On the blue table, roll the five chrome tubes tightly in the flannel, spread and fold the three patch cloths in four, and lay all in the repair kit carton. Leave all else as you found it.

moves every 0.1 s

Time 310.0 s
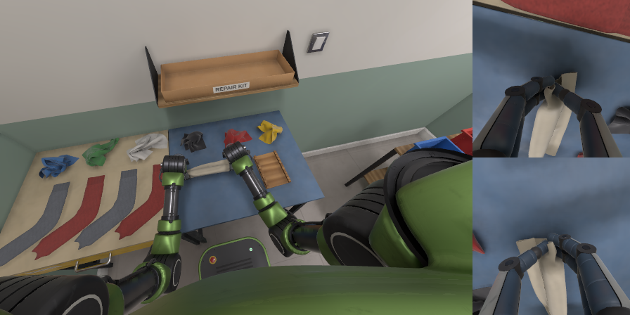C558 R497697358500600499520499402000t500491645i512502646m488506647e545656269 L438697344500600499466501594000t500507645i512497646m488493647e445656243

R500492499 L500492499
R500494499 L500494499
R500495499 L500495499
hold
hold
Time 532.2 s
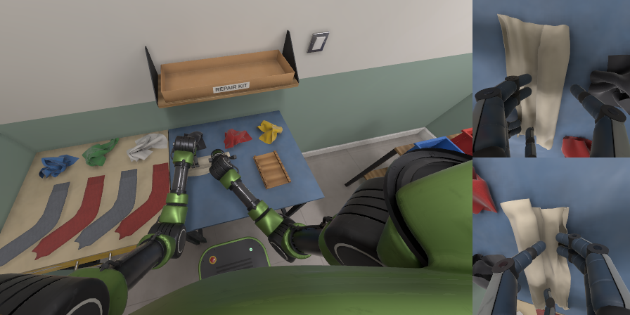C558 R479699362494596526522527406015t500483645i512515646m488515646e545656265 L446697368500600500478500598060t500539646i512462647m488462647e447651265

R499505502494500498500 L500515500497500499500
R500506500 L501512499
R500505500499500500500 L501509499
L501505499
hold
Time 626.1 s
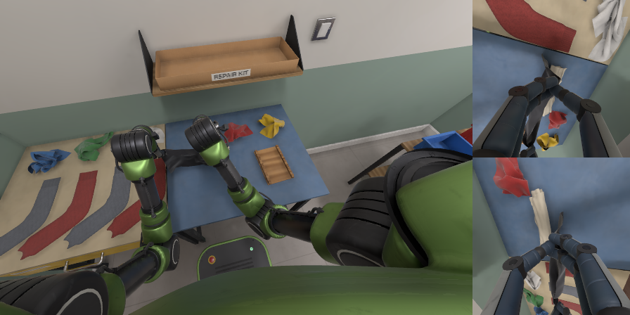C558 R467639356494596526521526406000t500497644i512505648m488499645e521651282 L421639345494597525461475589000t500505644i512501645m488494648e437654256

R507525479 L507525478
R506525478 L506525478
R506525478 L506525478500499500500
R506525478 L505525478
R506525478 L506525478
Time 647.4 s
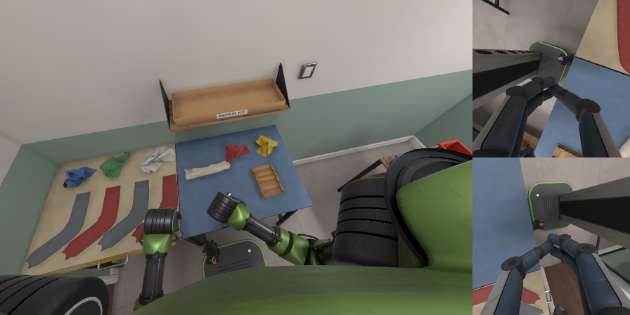C558 R487695289507596472522471407000t500495644i512503647m488503646e562660253 L438695277507596471458529586000t500504644i512498646m488497647e440652193

R501500501t500499500i500500499m500501500 L500500501t500501500i500499500
R502501505t500490501i500509500m500510501 L499500505
R503502510502500500500t500480501i500515500m500517501 L499501511t500499500m500501499
R505503516503500501500t500477501i500521500m500522500 L498502518501500501500
R506505521504500501500t500484500i500517500m500516500 L497504523
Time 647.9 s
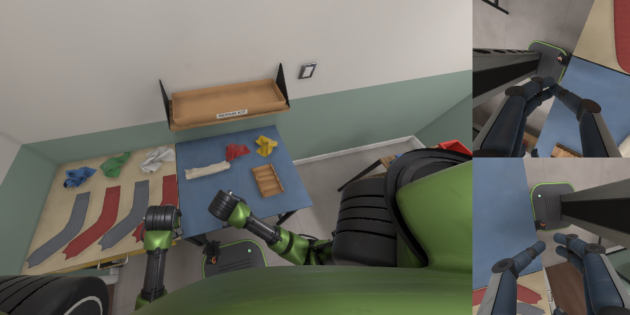C558 R487696292507596473522472407020t500479645i512515646m488517647e562660253 L438695281507596472458529586000t500505644i512497646m488497646e440653197

R506506524505500501500t500493500 L496505526502500501500
R506507526505500501500 L496506527
R505507526505500501500 L496508527502500500500
R505507526505500501500 L495509528
R504507526505500502500 L495510528
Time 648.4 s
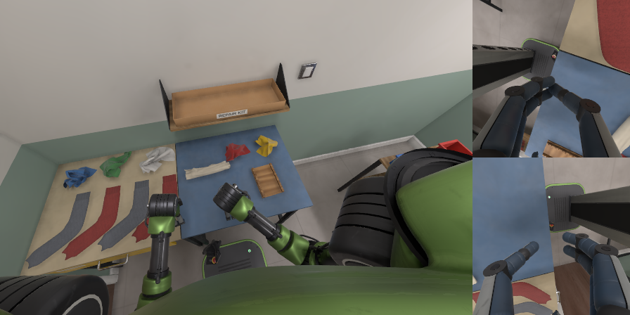C558 R489698302505598479523478405037t500472645i512526646m488526647e560660251 L436698291506596473458527587000t500505644i512497646m488497646e441657207

R504507525505500501500t500501500 L495510527
R504508524505500501500 L496511526501500501500
R504507522 L496513525
R503507521503500501500 L496515525
R502507521503500501500 L496516524
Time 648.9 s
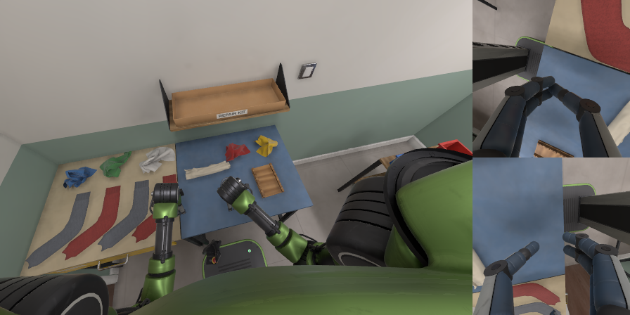C558 R491702314504599485523484404036t500473645i512526646m488526647e558660251 L434704304506596474458526587000t500505644i512497646m488497646e441660218

R502507520503500501500 L496517523
R502507520503500501500 L496517522t500500499
R502507519503500501500 L496518522
R501507518503500500500 L496518521
R501506517503500500500 L496518519
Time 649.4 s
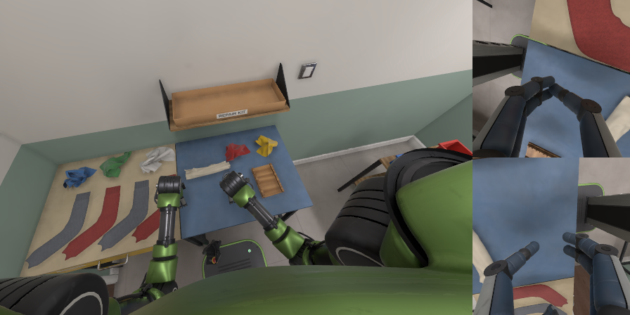C558 R492705322503599488523488404036t500473645i512526646m488526647e555660252 L432711314506596474458526587000t500505644i512497646m488497646e441661228

R501505515 L497516517
R501504512502500501500 L498513513
R501503507 L499509508
R500502503 L499504503
hold
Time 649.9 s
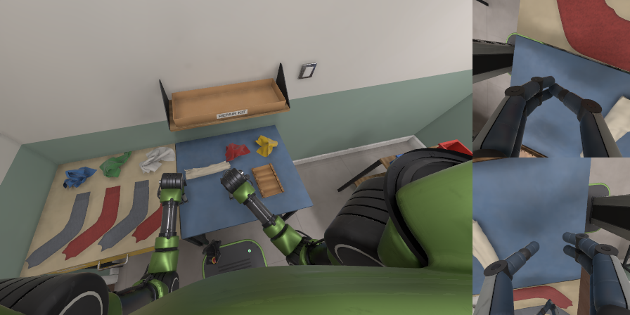C558 R492707328502600491524491403036t500473645i512526646m488526647e554661253 L431717320506596474458526587000t500505644i512497646m488497646e441661233

hold
hold
hold
hold
B495500500
B484500500
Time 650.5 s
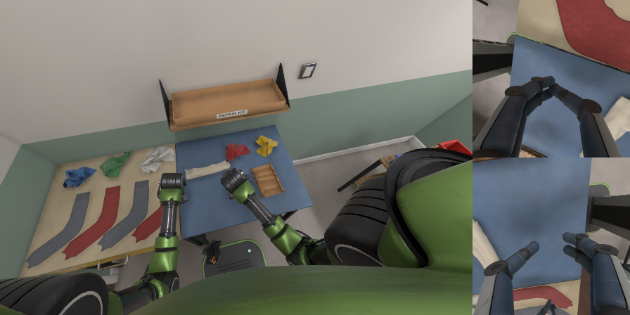C558 R492708328502600491523491403036t500473645i512526646m488526647e554661253 L431718320506596474458526587000t500505644i512497646m488497646e441661232

L501499498m500502499 B472500501
B461500501
B451500501
B443500502
B438500502
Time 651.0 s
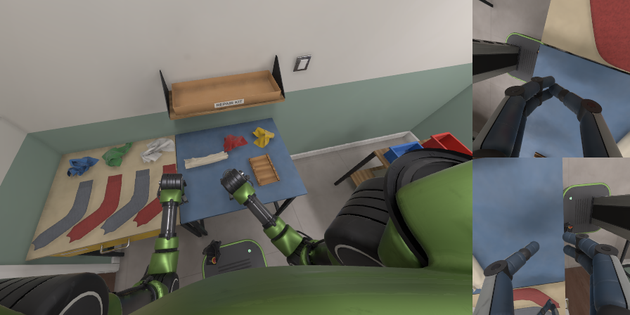C558 R496701324502600491523491403036t500473645i512526646m488526647e558654249 L435711315506597474458525587000t500505644i512497646m488497646e445654228

B435500502
B434500501
B436500501
Li500501500 B440500502
B446500502
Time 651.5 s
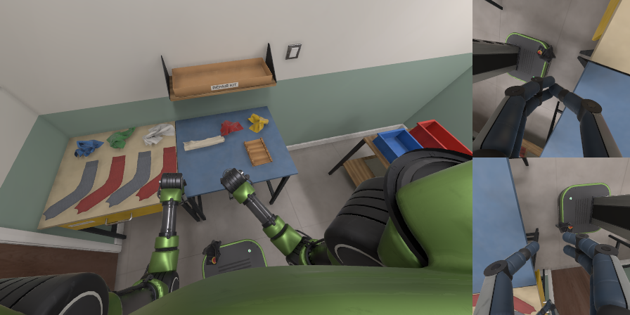C559 R495704326502600491525491404036t500473645i512526646m488526647e558658249 L434714317506597475456525586000t500505644i512497646m488497646e446658227

B454500501
B464500501
B475500501
B487500500
hold
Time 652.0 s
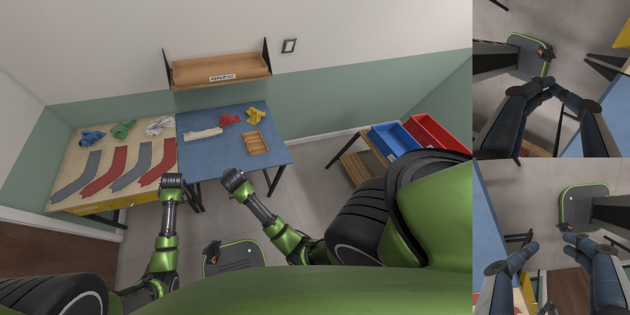C558 R492704328502600491524491403036t500473645i512526646m488526647e554658254 L431714319506597475457525587000t500505644i512498646m488497646e441658233

hold
hold
hold
hold
hold
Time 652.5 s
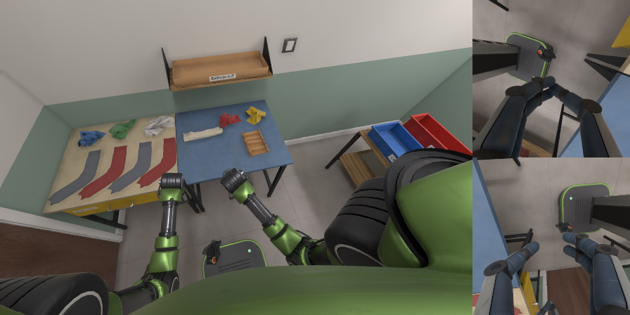C558 R494703327502600491524491403036t500473645i512526646m488526647e556656252 L433713319506597474458526587000t500505644i512498646m488497646e443656231

R501500499 L501500499
R500503500e499503501 L500503500e500503501
R500507501e499507501 L500507501e500507501
R500511500e500512500 L500511500e500512500
R500514499e500516500 L500514499e500516500
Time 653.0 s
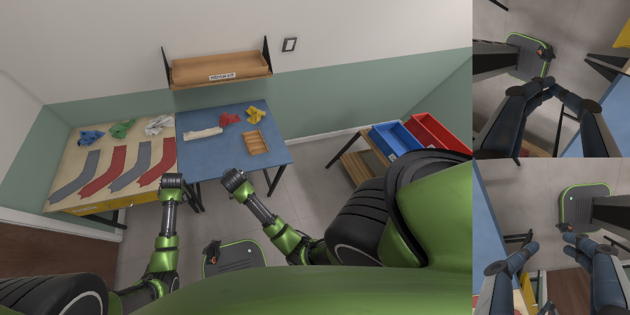C558 R494703325502600491522491403036t500473645i512526646m488526647e555656250 L433713318505597474459526587000t500505644i512498646m488497646e442657230

R500518498e500519500 L500518498e500519500
R500522498e500522500 L500522498e500522500
R501526499e500524500 L501525499i500499500e500524501
R501529500e500525500 L501529500e500525501
R500530500e500525500 L500529500e500525501
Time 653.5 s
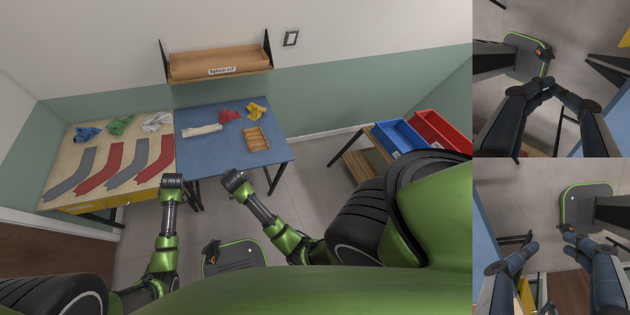C558 R495701328502600491522491403036t500473645i512526646m488526647e555655252 L433711321505597474459526588000t500505644i512497646m488497646e442655234

R500527499e500525500 L500527499e500525500
R500526499e500525500 L500525499e500525500
R501524499e500525500 L500525499e500525500
R501525499e500525500 L500525499e500525500
R501523499e500525500 L500523499e500525500
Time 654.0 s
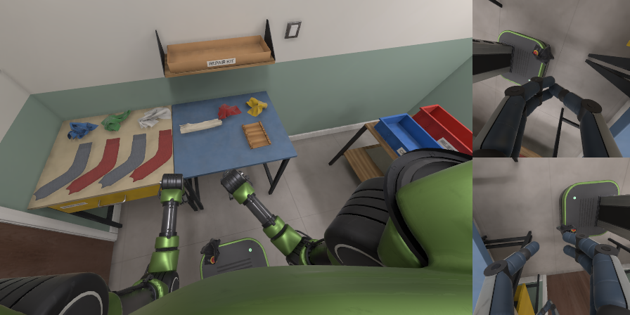C559 R492710329502600491522491403036t500473645i512526646m488526647e553661253 L431720321505597474459525588000t500505644i512497646m488497646e440662234

R500524499e500525500 L501524500i500501500e500525500
R500523499e500525500 L501523500e500525501
R500525499e500525500 L501525500e500525501
R500524499e500525500 L500524499e500525500
R500524499e500525500 L500524499e500525500
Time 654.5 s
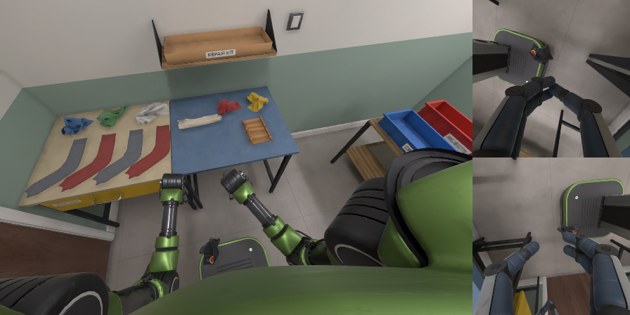C559 R495707325502600491523491403036t500473645i512526646m488526647e556658250 L434717317506597474458525587000t500505644i512497646m488497646e444658230

R500523499e500525500 L500523499e500525500
R500525499e500525500 L500525499e500525500
R500526500e500525500 L500525499e500525500
R501526500e500525500 L500525499e500525500
R501524500e500525500 L500524499e500525500
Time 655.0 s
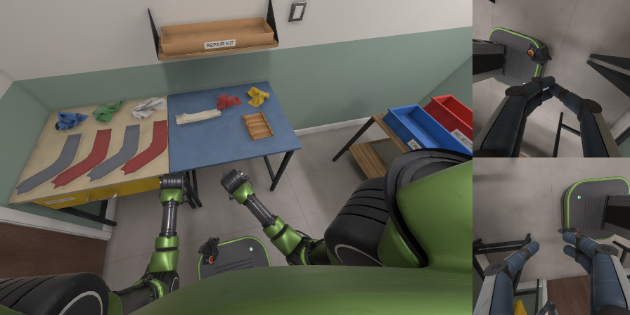C558 R496706326502600491524491403036t500473645i512526646m488526647e558658252 L435716318506597474458525587000t500505644i512497646m488497646e445658231

R501524499e500525500 L500524499e500525500
R500524499e500525500 L501524500e500525501
R500524499e500525500 L501524500e500525501
R500523499e500525500 L501524500e500525501
R500523499e500525500 L500524499e500525500
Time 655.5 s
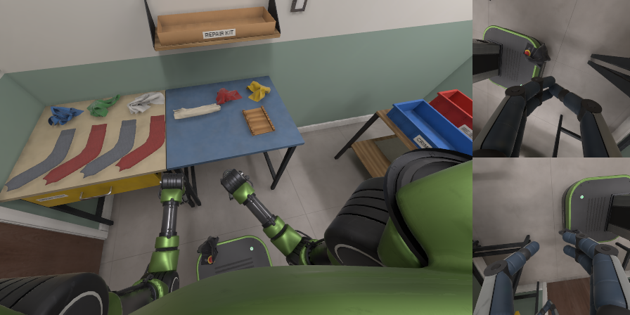C558 R497702324502600491524491403036t500473645i512526646m488526647e559653250 L436712316506597474457525587000t500505644i512497646m488497646e447654229

R500525499e500525500 L500525499e500525500
R500525499e500525500 L500525499e500525500
R500525500e500525500 L500524499e500525500
R500525500e500525500 L500524499e500525500
R501524500e500525500 L500524500e500525500
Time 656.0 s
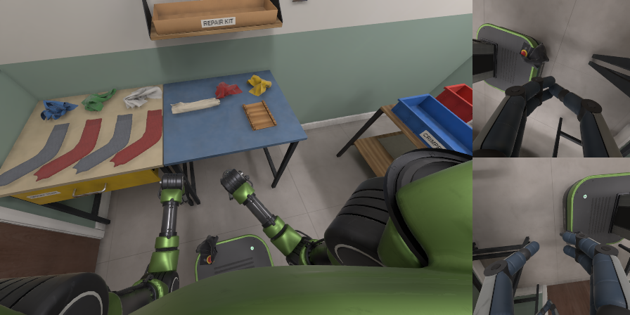C558 R495705327502600491523491403036t500473645i512526646m488526647e557657252 L434715318506597474458525587000t500505644i512497646m488497646e444658231

R501524499e500525500 L500524500e500525501
R500524499e500525500 L500524500e500525501
R500525499e500525500 L500524499i500499500e500525500
R500524499e500525500 L500524499i500499500e500525500
R500524500e500525500 L501525499i500499500e500525500
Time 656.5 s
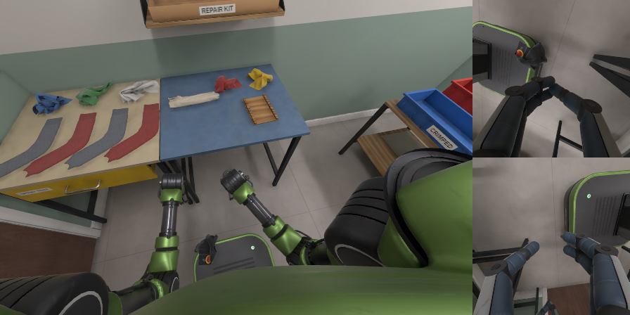C558 R493705326502600491523491403036t500473645i512526646m488526647e555656251 L432715318506597474458525587000t500505644i512497646m488497646e442657231

R500524500e500525500 L501525500i500501500e500525500
R500524500e500525500 L501524500e500525500
R501524499e500525500 L500524500e500525500
R501524499e500525500 L500523499e500525500
R500524499e500525500 L500524499e500525500
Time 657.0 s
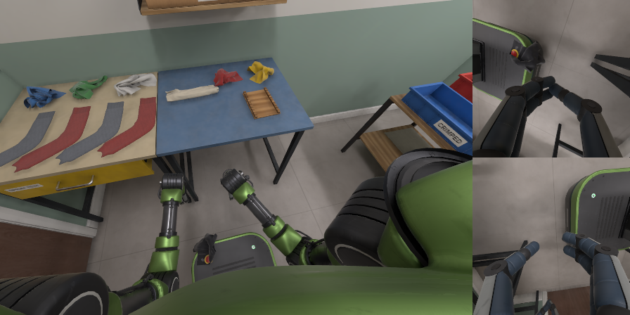C558 R495704326502600491523491403036t500473645i512526646m488526647e556656251 L434714318506597474458525587000t500505644i512497646m488497646e444656231

R500523500e500525500 L500523499e500525500
R500521500e499525501 L500521500e500525500
R500517500e499524501 L500517500e500524500
R500513499e500519501 L500513500e500519500
R500509499e500512500 L500509499e500512500
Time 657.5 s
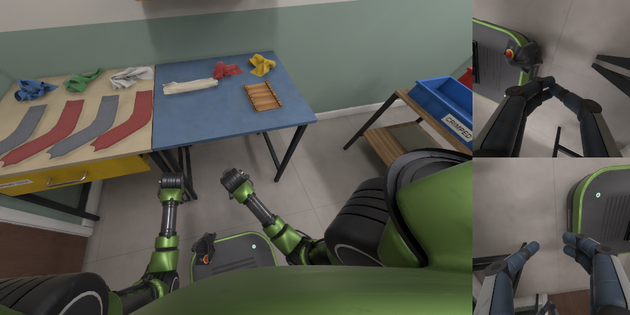C558 R495704327502600491524491403036t500473645i512526646m488526647e557657252 L434713318506597475457525587000t500505644i512497646m488497646e445657231

hold
hold
hold
L504503496500497501500
L507505491501494502500t500505502i500495501m500496501
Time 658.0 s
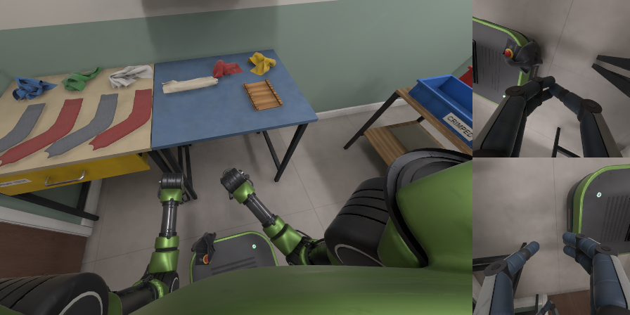C558 R494703325502600491524491403036t500473645i512526646m488526647e556656251 L434713316506597475455525586000t500505644i512497646m488497646e444656230

L513509483502489503500t500518503i500481502m500483502
L517512477502486503500t500529502i500472501m500473501
L521516473502483504500t500528500m500478500
L522518471502481505500t500518499i500480499m500480499
L523520470503480505500t500508499
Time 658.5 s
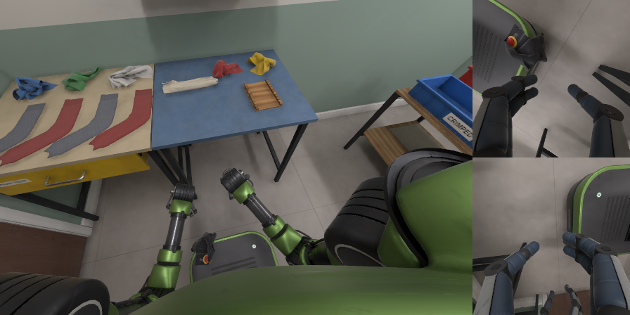C558 R494703326502600491524491403036t500473645i512526646m488526647e556656251 L442719306505598479435519574050t500536645i512468647m488470647e443656220

L523521470503479505500t500502500i500494500
L523522470502479505500i500498500
L523523470502479505500t500499500
L522523471502480504500
L522524471503479503500
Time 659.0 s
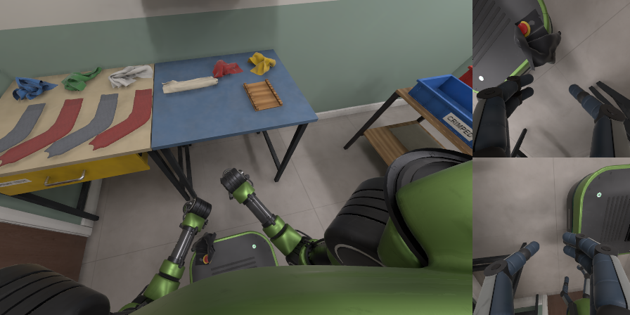C558 R494703326502600491524491403036t500473645i512526646m488526647e556656251 L451729294503599484414511551055t500537645i512464647m488465647e438654214

L521525471503479503500
L521527472502479503500
L522528472502479503500
L522529472502479502500
L520528473502480502500
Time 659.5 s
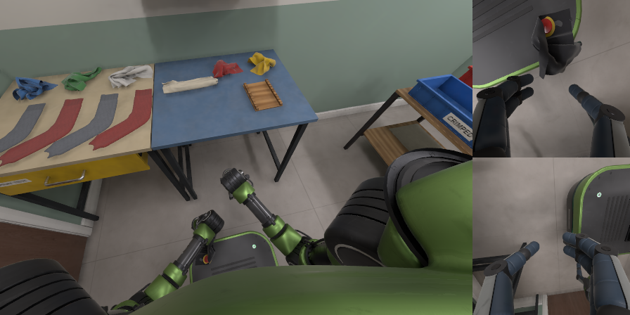C558 R494703326502600491524491403036t500473645i512526646m488526647e556656251 L461741281503599489402505521055t500537645i512464647m488465647e434654215

L518526476502482502500
L514521481501485502500
L510516486501489502500
L506509491
hold
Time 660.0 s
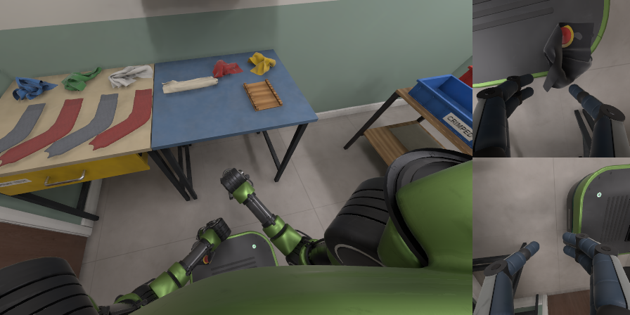C558 R494703326502600491524491403036t500473645i512526646m488526647e556656251 L466749275501600492400502504055t500537645i512464647m488465647e434655219

L501501499
hold
L500500500
hold
L500502498500499500500
L499504496501498500500
L497508493502496500500
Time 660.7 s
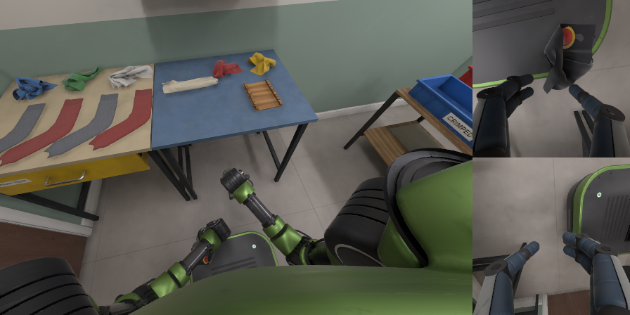C558 R494703326502600491524491403036t500473645i512526646m488526647e556656251 L466750274502600492400502502055t500537645i512464647m488465647e434655219

L496511490503495501500
L496515489503494501500
L496517490504493501500
L496518492504493501500
L497519494503494501500
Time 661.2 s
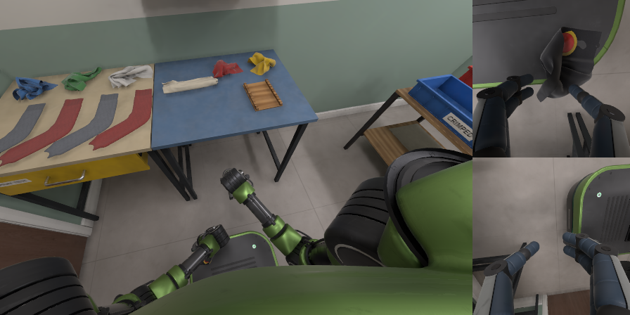C558 R494703326502600491524491403036t500473645i512526646m488526647e556656251 L464757270500600498400500492055t500537645i512464647m488465647e433655219

L499520495502495501500
L499520496501496500500
L500519498501497500500
L499518498501497500500
L500514499
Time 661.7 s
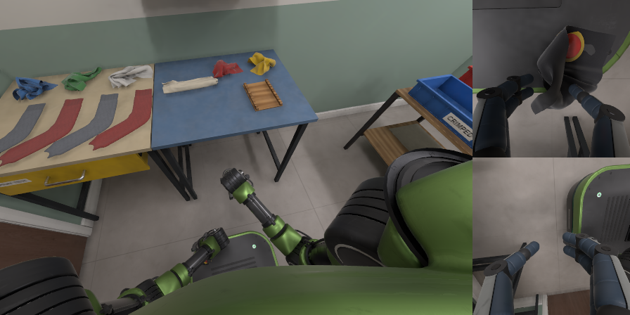C558 R494703326502600491524491403036t500473645i512526646m488526647e556656251 L464766269500600499401500487055t500537645i512464647m488465647e436655222

L500510499
hold
L500502500
hold
L500500500
hold
Lt500496500i500504500m500504500
Lt500495500i500505500m500505500
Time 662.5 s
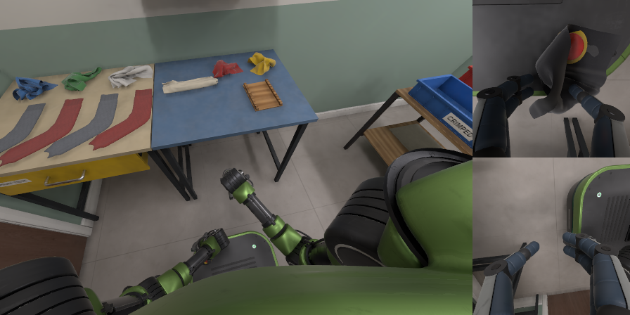C558 R494703326502600491524491403036t500473645i512526646m488526647e556656251 L464768269500600500401500486055t500537645i512464647m488465647e437656223

Lt500495500i500505500m500505500
Lt500495500i500505500m500505500
Lt500495500i500505500m500505500
Lt500495500i500505500m500505500
Lt500495500i500506500m500505500
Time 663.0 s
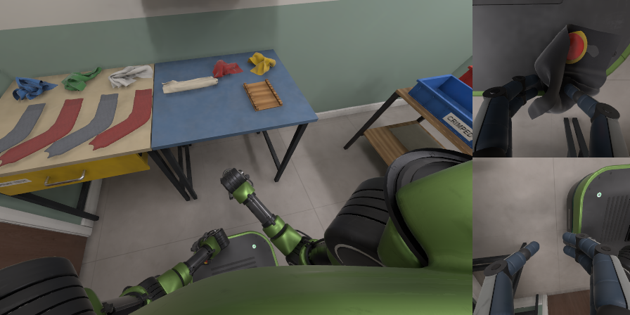C558 R494703326502600491524491403036t500473645i512526646m488526647e556656251 L464768269500600500401500486039t500529645i512472647m488473647e437656223

Lt500495500i500506500m500505500
Lt500495500i500506500m500505500
Lt500495500i500506500m500505500
Lt500495500i500506500m500505500
Lt500495500i500506500m500505500
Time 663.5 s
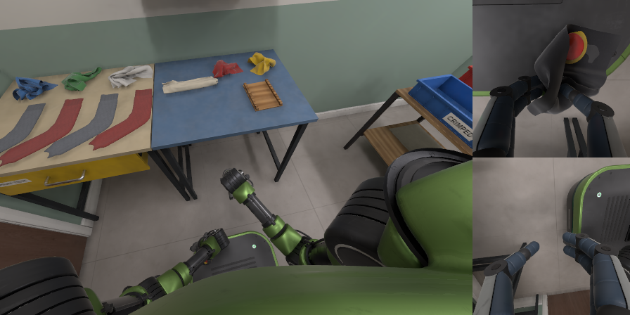C558 R494703326502600491524491403036t500473645i512526646m488526647e556656251 L464768269500600500401500486024t500521645i512481647m488480647e437656223

Lt500495500i500506500m500505500
Lt500495500i500506500m500505500
Lt500495500i500506500m500505500
Lt500495500i500506500m500505500
Lt500495500i500506500m500505500
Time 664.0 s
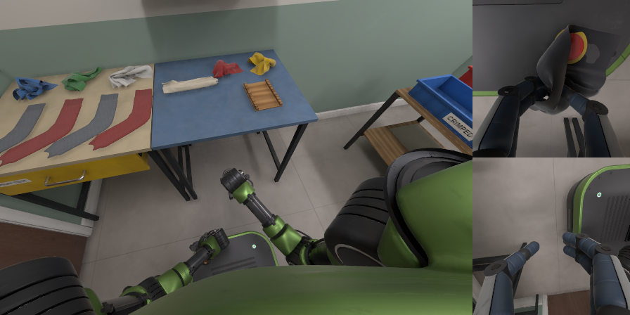C558 R494703326502600491524491403036t500473645i512526646m488526647e556656251 L464768269500600500401500486010t500514646i512489647m488487647e437656223

Lt500495500i500506500m500505500
Lt500495500i500506500m500505500
Lt500495500i500506500m500505500
Lt500495500i500506499m500506500
Lt500494500i500505499m500506500
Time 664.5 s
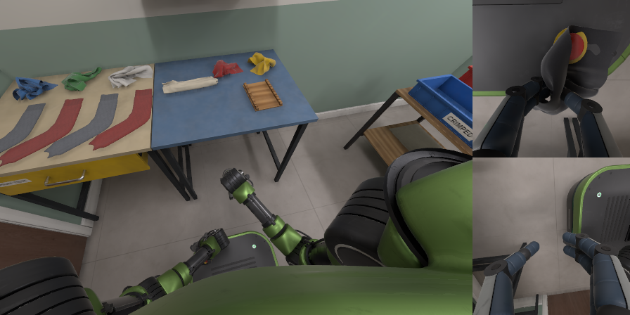C558 R494703326502600491524491403036t500473645i512526646m488526647e556656251 L464768269500600500401500486000t500509646i512495648m488492647e437656223

Lt500493499m500507499
Lt500493497i500506498m500506498
Lt500482491i500515493m500514493
Lt500474484i500522488m500522488
Lt500472482i500524486m500523487
Li500523487m500521488
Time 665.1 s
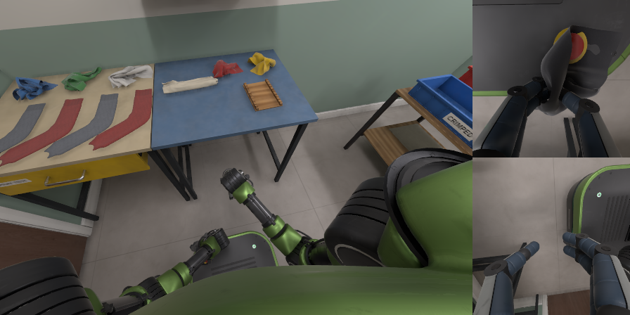C558 R494703326502600491524491403036t500473645i512526646m488526647e556656251 L464768269500600500401500486000t500505645i512497647m488497646e437656223

Lt500474484
Lm500520489
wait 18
L500496500
L500491500
L500485500500501500500
L499480500500502500500
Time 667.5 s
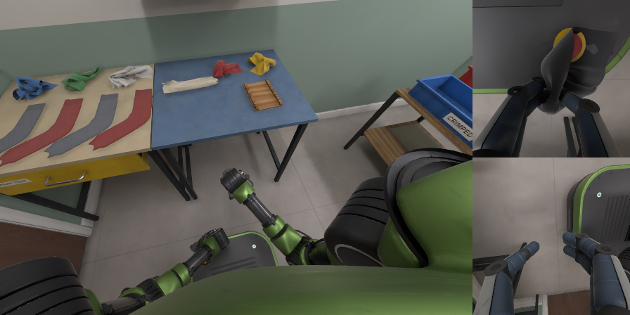C558 R494703326502600491524491403036t500473645i512526646m488526647e556656251 L464765269500600500401500487000t500505645i512498647m488497646e436655222

L499476501501503500500
L499473503500503500500
L499472503500504500500
L500472504499506500500
L498472505499507500500
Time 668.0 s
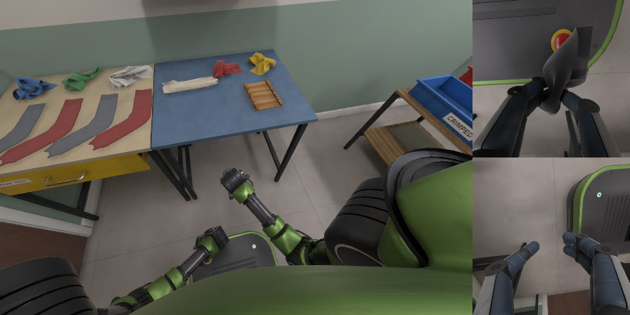C558 R494703326502600491524491403036t500473645i512526646m488526647e556656251 L463754270500600499400500492000t500505645i512498647m488497646e431654217

L498472507498508500500
L496473508498509499500
L496474509498509499500
L496475509498509499500
L496477508498508500500
